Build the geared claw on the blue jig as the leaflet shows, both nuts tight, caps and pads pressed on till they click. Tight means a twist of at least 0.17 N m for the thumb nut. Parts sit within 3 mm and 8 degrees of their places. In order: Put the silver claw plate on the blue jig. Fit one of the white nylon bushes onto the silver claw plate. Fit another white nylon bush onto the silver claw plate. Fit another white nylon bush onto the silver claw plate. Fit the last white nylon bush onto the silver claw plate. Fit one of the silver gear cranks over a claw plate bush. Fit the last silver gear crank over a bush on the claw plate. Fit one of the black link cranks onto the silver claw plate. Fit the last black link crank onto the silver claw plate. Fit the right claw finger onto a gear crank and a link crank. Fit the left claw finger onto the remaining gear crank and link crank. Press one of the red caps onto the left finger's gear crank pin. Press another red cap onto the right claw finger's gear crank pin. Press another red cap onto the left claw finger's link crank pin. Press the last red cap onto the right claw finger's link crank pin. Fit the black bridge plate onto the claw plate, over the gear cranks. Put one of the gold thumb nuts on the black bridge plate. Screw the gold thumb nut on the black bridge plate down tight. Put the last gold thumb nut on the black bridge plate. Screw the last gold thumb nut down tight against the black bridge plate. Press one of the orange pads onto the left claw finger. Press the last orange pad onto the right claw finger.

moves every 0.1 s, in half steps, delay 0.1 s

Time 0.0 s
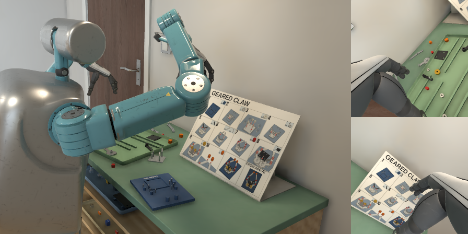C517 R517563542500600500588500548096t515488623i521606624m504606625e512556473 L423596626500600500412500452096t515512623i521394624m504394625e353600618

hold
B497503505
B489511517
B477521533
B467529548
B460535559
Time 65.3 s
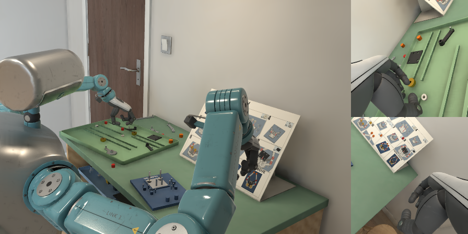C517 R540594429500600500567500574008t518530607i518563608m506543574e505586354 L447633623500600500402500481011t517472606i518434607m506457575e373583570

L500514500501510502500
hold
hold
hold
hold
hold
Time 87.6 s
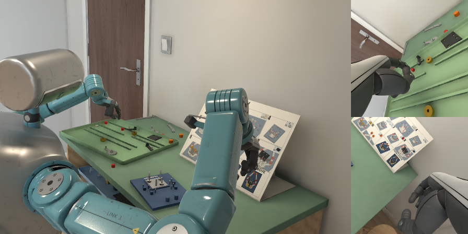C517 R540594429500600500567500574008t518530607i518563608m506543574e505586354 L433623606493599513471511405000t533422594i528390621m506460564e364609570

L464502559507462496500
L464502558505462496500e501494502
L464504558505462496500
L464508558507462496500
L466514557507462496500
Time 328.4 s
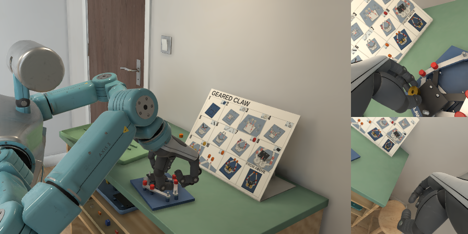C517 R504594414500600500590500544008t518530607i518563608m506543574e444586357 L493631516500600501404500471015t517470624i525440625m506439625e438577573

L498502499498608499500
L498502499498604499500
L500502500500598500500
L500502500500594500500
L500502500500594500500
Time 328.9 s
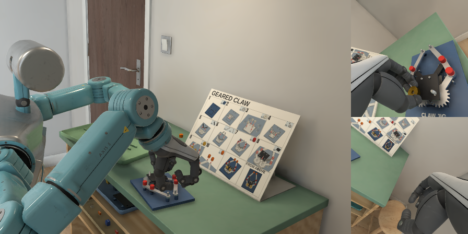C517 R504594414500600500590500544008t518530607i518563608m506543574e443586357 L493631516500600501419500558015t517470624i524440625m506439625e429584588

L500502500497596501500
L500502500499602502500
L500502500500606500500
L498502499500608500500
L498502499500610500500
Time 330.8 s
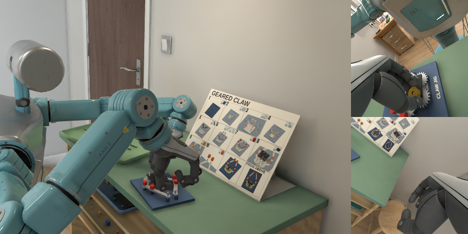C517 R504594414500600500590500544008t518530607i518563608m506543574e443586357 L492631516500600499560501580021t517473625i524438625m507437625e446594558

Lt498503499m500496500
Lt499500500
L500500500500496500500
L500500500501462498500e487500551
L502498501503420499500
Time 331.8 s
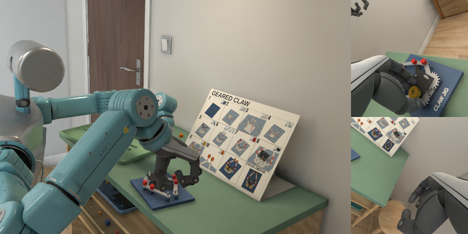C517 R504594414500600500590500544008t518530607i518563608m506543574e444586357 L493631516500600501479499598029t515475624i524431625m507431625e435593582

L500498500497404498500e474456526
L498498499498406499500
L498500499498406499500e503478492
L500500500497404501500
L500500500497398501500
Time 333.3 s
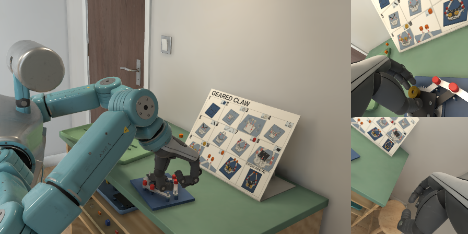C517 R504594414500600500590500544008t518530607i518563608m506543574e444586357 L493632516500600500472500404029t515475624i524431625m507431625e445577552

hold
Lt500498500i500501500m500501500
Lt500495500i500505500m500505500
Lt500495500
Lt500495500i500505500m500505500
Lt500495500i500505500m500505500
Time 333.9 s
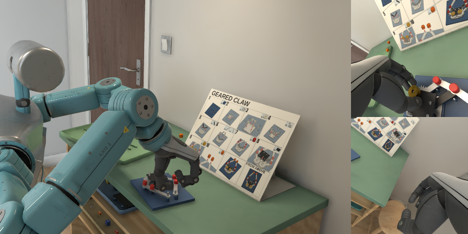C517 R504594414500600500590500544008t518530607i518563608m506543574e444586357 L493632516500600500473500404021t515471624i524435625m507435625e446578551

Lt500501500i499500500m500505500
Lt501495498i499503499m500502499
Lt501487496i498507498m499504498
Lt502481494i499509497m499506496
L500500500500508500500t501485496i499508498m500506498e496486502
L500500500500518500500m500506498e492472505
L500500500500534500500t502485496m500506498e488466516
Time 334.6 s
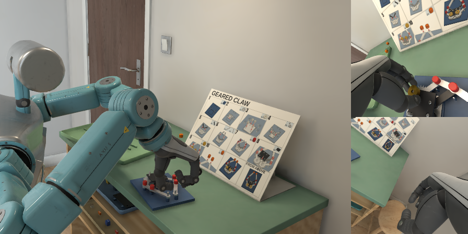C517 R504594414500600500590500544008t518530607i518563608m506543574e444586357 L493632516500600500470500405016t515469624i524437625m506438625e445577552

L500500500500552500500i498509497
L501500503500576500500t501485495m500507497
L501502503500596500500e470488581
L500500500500606500500t501483494i498510497m500507497
L500500500500610500500t501480493m500508497
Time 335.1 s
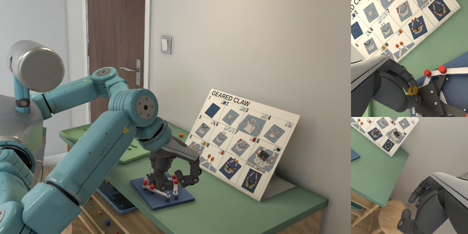C517 R504594414500600500590500544008t518530607i518563608m506543574e444586357 L493632516500600501419501441016t515468624i524437625m506438625e440571563

L500500500499610502500m500508496e457520591
L500500500499610502500
L500500500500604500500i498511496e461524565
L500502500498598499500
L500500500498592499500
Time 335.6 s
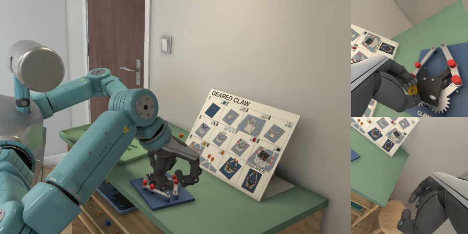C517 R504594414500600500590500544008t518530607i518563608m506543574e444586357 L492632516500600501406500533015t515468624i524437625m506438624e430575584

L500500500500590500500
L500500500500590500500e510536499
L501500498500594500500
L501500498500598500500
L500502500500602500500
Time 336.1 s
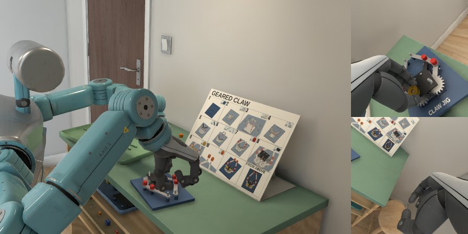C517 R504594414500600500590500544008t518530607i518563608m506543574e444586357 L493632516500600500460500592015t515468624i524437625m506438624e431585587

L500502500500608500500
L500500500501610498500e559508400
L498500499503612499500
L498500499503584499500
L497500498502542501500
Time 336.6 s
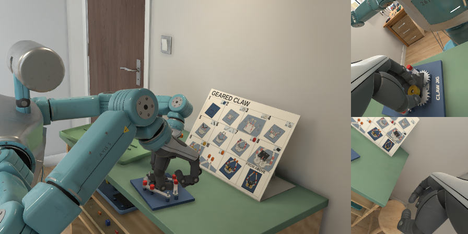C517 R504594414500600500590500544008t518530607i518563608m506543574e444586357 L493632516500600499552501585015t515468624i524437625m506438624e444592566

hold
hold
hold
Lt501486496i499507498m500506498
L500500500t500496499i500502500m500502500
Lt500501500i500499500m500499500
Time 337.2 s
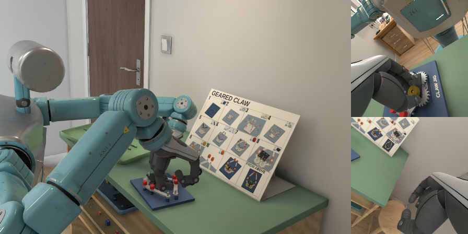C517 R504594414500600500590500544008t518530607i518563608m506543574e444586357 L493632516500600498560501580015t515468624i524437625m506438624e446591559

Lt500501500i500499500m500499500
Lt500501500i500498500m500498500
L499498502t500501500i500497500m500497500
Lt500504500i500496500m500495500
Li500498500
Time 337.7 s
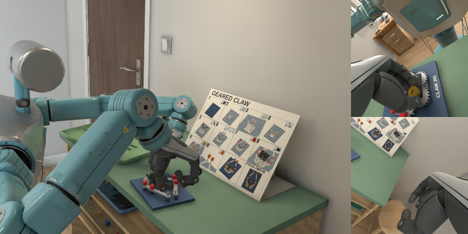C517 R504594414500600500590500544008t518530607i518563608m506543574e444586357 L493632516500600499560501580021t515472624i524435625m506436625e446591558

Li500499500
Li500499500
L500500500500490500500m500499500
L500500500500450500500e478500564
L500500500500410500500i500499500
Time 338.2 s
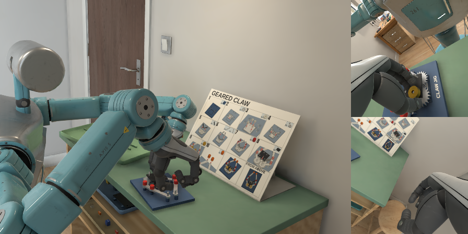C517 R504594414500600500590500544008t518530607i518563608m506543574e444586357 L493631516500600499555500584028t515475624i524432625m506432625e446591559

L499498502500390500500
L499498502498388499500e440484602
L498498499498392499500
L498498499498398499500e452444553
L498498499496406500500
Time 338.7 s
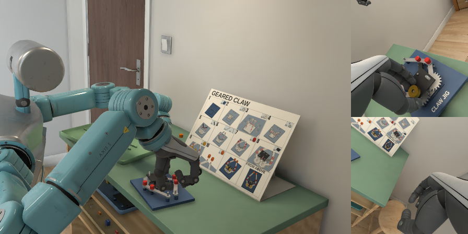C517 R504594414500600500590500544008t518530607i518563608m506543574e443586357 L493632516500600501464499593029t515475624i524431625m506431625e433588584

L500498500497414498500e472428511
L498500499498416499500
L498500499500416500500e501462484
L498500499500414500500e515488476
L503500499498406499500
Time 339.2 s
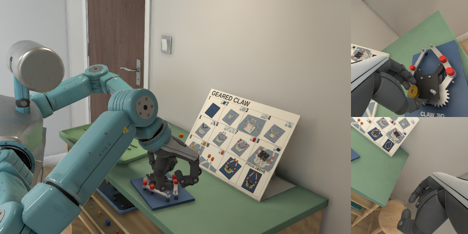C517 R504594414500600500590500544008t518530607i518563608m506543574e444587357 L492631516500600501412500548029t515475624i524431625m506431625e428573586

L501498498498396499500
L501500498500390500500
L503500499500386500500e543476406
L500500500500386500500
L498500499502386501500
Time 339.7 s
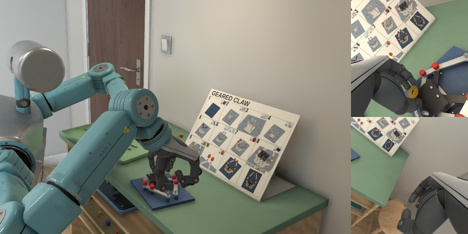C517 R504594414500600500590500544008t518530607i518563608m506543574e444587357 L493631516501600499414500449029t515475624i524431625m506431625e436568570

L498502499502386501500
L499502497502386501500e535546415
L499502497502410501500e529560440
L498504499501454503500
hold
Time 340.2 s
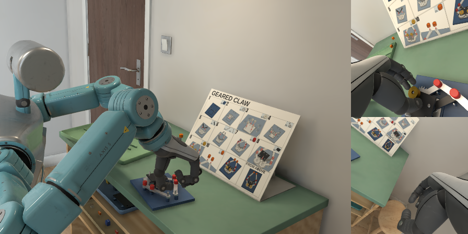C517 R504594414500600500590500544008t518530607i518563608m506543574e444586357 L493632516500600500487500401029t515475624i524431625m506431625e446576549

hold
L498500499
Lt500497500i500503500m500502500
Lt500495500i500505500m500504500
Lt500495500i500505500
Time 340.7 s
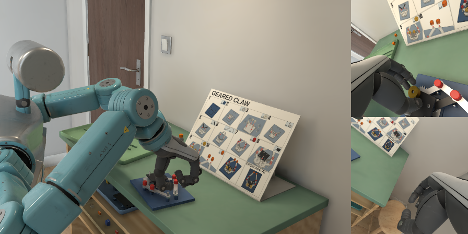C517 R504594414500600500590500544008t518530607i518563608m506543574e444586357 L493632516500600501488501401026t515474624i524432625m506432625e446577548

Lt500495500i500505500m500504500
Lt500501500i500505500m500504500
Li500501500m500504501
L500500500500502500500t501495499i499502499m500501500
L500502500500510500500t501485496i499505498m500503498
L500502500500522500500t502479493i498509497m500506496
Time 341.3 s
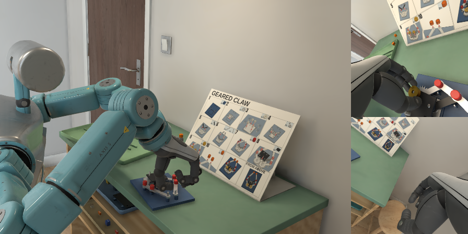C517 R504594414500600500590500544008t518530607i518563608m506543574e444586357 L493632516500600501487500401019t515471625i524437625m506437626e446577548

L500500500500540500500t502481494m500507497e490480527
L500500500500558500500e484466537
L499500502500580500500i499510497
L499500502500594500500t501482494m499508497
L499500502498600499500t501480493m499509496
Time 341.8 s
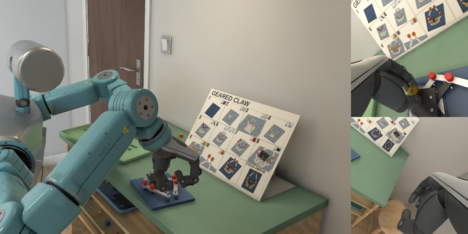C517 R504594414500600500590500544008t518530607i518563608m506543574e444586357 L493632516500600501440501420016t516469624i524438625m506437625e443572556

L500500500497602501500
L500500500499602502500i498510497
L502500501500602500500e460518579
L500500500500602500500
L500500500499602502500
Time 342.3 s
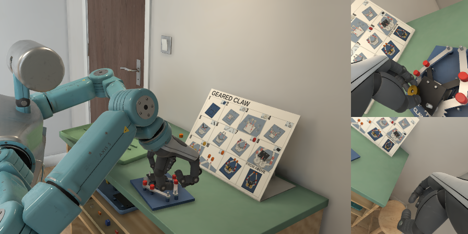C517 R504594414500600500590499544008t518530607i518563608m506543574e443586357 L493632516500600501400500499016t515469624i524438625m506437625e434575579

L502500501497598501500
L502500501498592499500
L502500501498590499500
L500500500500590500500e508532498
L500500500500592500500
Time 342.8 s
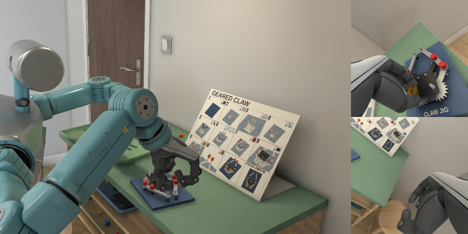C517 R504594414500600500590500544008t518530607i518563608m506543574e443586357 L493632516500600499434500575016t515469624i524438625m506437625e429584589

L500500500501598498500
L500502500500602500500
L501500498500604500500e552518422
L501500498502604501500
L501500498503604499500
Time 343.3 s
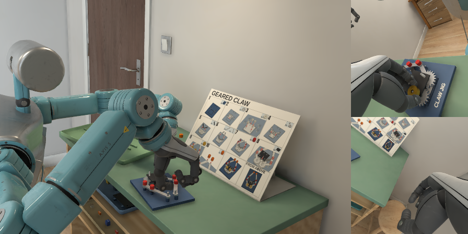C517 R504594414500600500590500544008t518530607i518563608m506543574e444586357 L493632517500600499516501599016t515469624i524438625m506437625e438592577

L498500499501584498500
L497500498503546499500t500481494
hold
hold
L500500500
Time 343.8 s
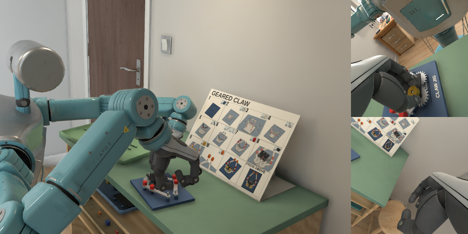C517 R504594414500600500590500544008t518530607i518563608m506543574e444586357 L493632516500600499560501580016t515469624i524439625m506438624e446592559

hold
Lt501484495i499507498m500506498
L500500500500500500500t500494498i499503499m500503499
L500498500t500501500i500499500m500499500
Lt500501500i500499500m500499500
Lt500501500i500498500m500498500
Lt500502500i500498500m500498500
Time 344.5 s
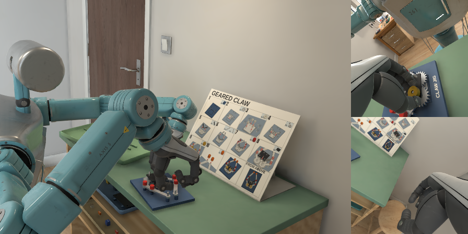C517 R504594414500600500590500544008t518530607i518563608m506543574e444586357 L493632516500600499560501580020t514472624i524437625m506436625e446592559

Lt500504500i500494500m500495500
Lt500504500
Lm501498500
Lt501501500m501499500
L500500500500496500500
L500500500500460500500e483500553
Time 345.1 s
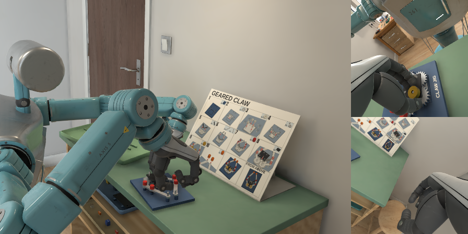C517 R504594414500600500590500544008t518530607i518563608m506543574e444586357 L493632516500600499560501580029t514476624i524431625m506431625e446592559

L502500501500416500500
L498498503500392500500
L497498501500388500500e441486605
L498498499498392499500
L498498499497398498500e451450559
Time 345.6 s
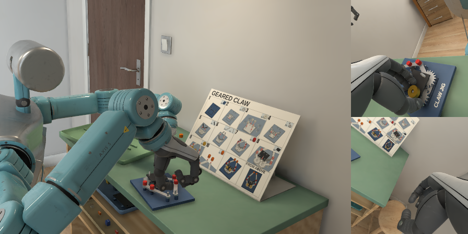C517 R504594414500600500590500544008t518530607i518563608m506543574e444586357 L493632517500600501505499600030t515476624i524431625m507431625e437591580

L498500499497404498500
L498498499497408501500e472432515
L498500499497412501500
L500500500498414499500e498462489
L500500500498414499500e513488480
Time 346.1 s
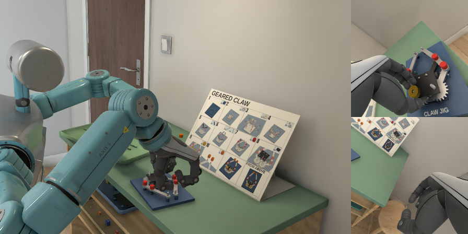C517 R504594414500600500590500544008t518530607i518563608m506543574e443586357 L493632516500600500421500561030t515476624i524431625m507431625e428576587

L501498498500408500500
L501498498500398500500
L501498498500390500500
L500500500501386498500e545482410
L500502500500386500500e544484397
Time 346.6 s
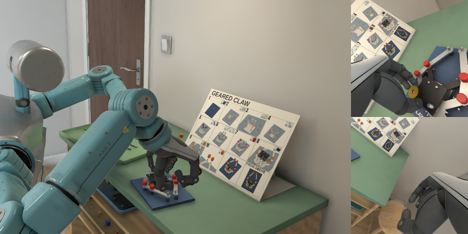C517 R504594414500600500590500544008t518530607i518563608m506543574e444586357 L493631516500600500402500480030t515476624i524431625m507431625e434572576

L500502500502386501500e536488398
L498502499502386501500
L499500497502386501500e535540411
L499500497502406501500
L497504498501450503500e514534466
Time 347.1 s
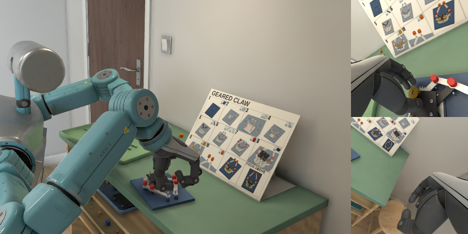C517 R504594414500600500590500544008t518530607i518563608m506543574e444587357 L493631516501600500466501406030t515476624i524431625m507431625e444573552

hold
hold
L500500500500500500500
Lt500497500i499502500m500501500
Lt500495500i499505500m500504500
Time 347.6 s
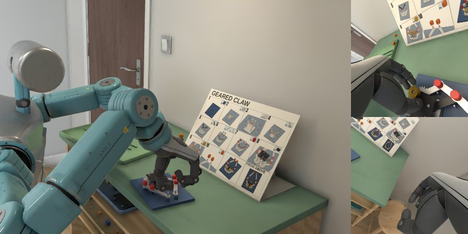C517 R504594414500600500590500544008t518530607i518563608m506543574e444587357 L493632516500600501488501401029t515476624i524431625m507431625e446577548

Lt500495500
Lt500495500i500505500m500504500
Lt500501500i500505500m500504500
Li500503500m500504500
L500500500500502500500i500500499m500504501
L500502500500510500500m500504501
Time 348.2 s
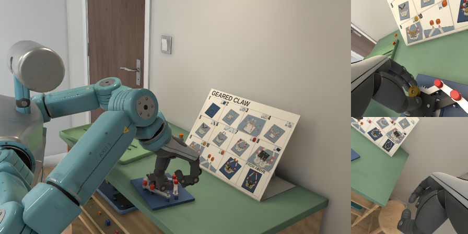C517 R504594414500600500590500544008t518530607i518563608m506543574e444587357 L493632516500600501488501401020t515473625i524437626m507437625e446577548

L500502500500520500500t500496499i500503499m500501499
L500500500500538500500t501489498i499507499m500503498e489476524
L501500498500556500500t501486497i499508499m499504497e483464534
L500500500500576500500t501486496i499509498m499506497
L500500500500592500500
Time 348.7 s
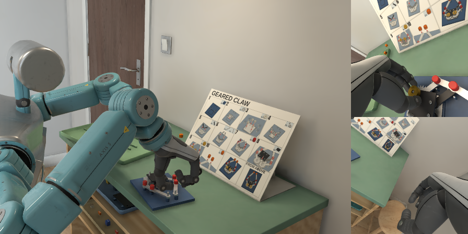C517 R504594414500600500590499544008t518530607i518563608m506543574e444586357 L493632516500600501463501407017t515470624i524438626m506439625e444573552

L500500500497602501500t501486495i498511496m500506497
L500500500497602501500t501484495i498511496m500507497
L498500499500602500500t502482494i498512496m500508497
L498500499500602500500e460514579
L498500499500602500500m500507497
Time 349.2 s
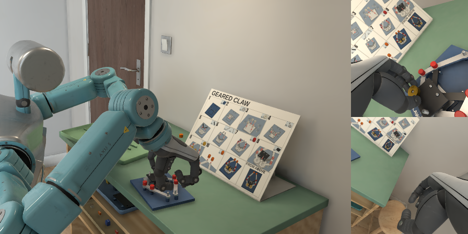C517 R504594414500600500590500544008t518530607i518563608m506543574e444586357 L493632516500600500405501470016t515470624i524438625m506440624e436573574

L497500501499602502500
L499500502499598502500
L500502500500592500500
L500502500500590500500
L500502500499590502500e507536500
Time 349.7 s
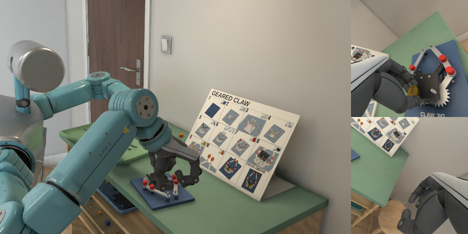C517 R504594414500600500590500544008t518530607i518563608m506543574e444587357 L493632516501600500417500556015t515469624i525438626m506440624e429580588

L500502500499592502500
L500500500500596500500i497513495
L500500500500600500500
L500500500501604498500e552520426
L500500500501604498500
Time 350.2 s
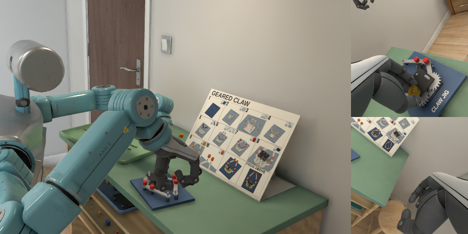C517 R504594414500600500590500544008t518530607i518563608m506543574e443586357 L493632516500600499477501597015t515469624i524438625m506440624e435591582

L500500500501604498500
L500500500500588500500
L500498500502550501500m500506498
hold
L499500502t502483495i498512496m500505498
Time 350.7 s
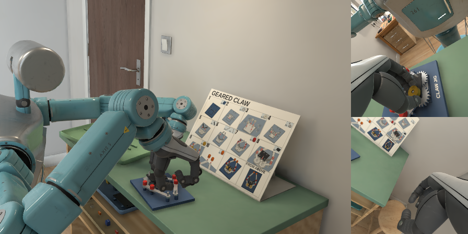C517 R504594414500600500590500544008t518530607i518563608m506543574e444586357 L493632516499600498558502581015t515470624i524439625m506440624e446592559

Lt502488497i498510497m500503499
Lt502486496
Lt502487496i498509497
Lt501494499i499504499m500501500
L502498501t500501500i501500500m500500499
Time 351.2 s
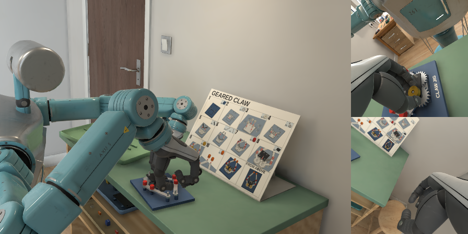C517 R504594414500600500590500544008t518530607i518563608m506543574e444586357 L493632516499600499560501580016t515470624i524439625m506440625e446592558

Li500499500m500499500
Lt500501500i500498500m500498500
Lt500502500i500498500m500498500
Lt500504500i500495500m500495500
Lt500504500m500493500
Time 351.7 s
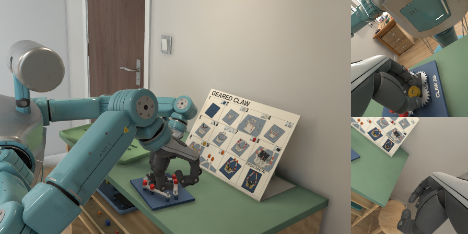C517 R504594414500600500590500544008t518530607i518563608m506543574e444586357 L493632516499600499560501580021t515472624i524436626m506437625e446592558

Lt500502500m500495500
hold
L500500500500498500500
L500500500501464498500t501500500e484498551
L499500502501420498500
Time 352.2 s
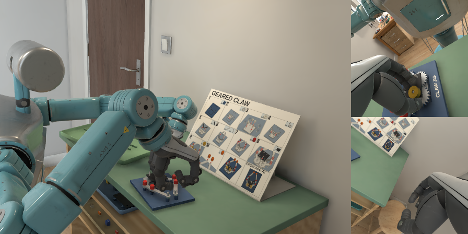C517 R504594414500600500590500544008t518530607i518563608m506543574e444586357 L493632516499600500560501580029t514476624i524431626m506431625e446592558

L498498503498394499500e447498621
L497498501497386501500
L498498499497390501500
L498498499498396499500e450452561
L498500499497404498500e461434535
